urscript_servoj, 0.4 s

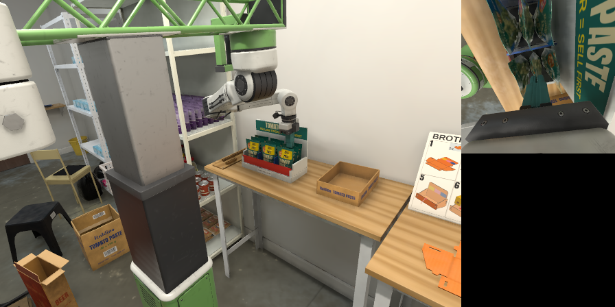R joints -78 70 97 120 -66 -90 51, 682 85 164, 8 0 -100, 99 -6 8, 2. Torso joints 563. Base. Camera -354 -544 631, 65 66 -38, 68 -73 -9
servoj([-1.3535, 1.2221, 1.6985, 2.0869, -1.1522, -1.5705, 0.8851])
rq_move(250)
set_torso([0.563])
set_base([0.000, 0.000, 0.0000])

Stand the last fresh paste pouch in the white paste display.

servoj([-1.3569, 1.2123, 1.7126, 2.0801, -1.1351, -1.5596, 0.8897])
rq_move(243)
set_base([0.000, 0.000, 0.0001])
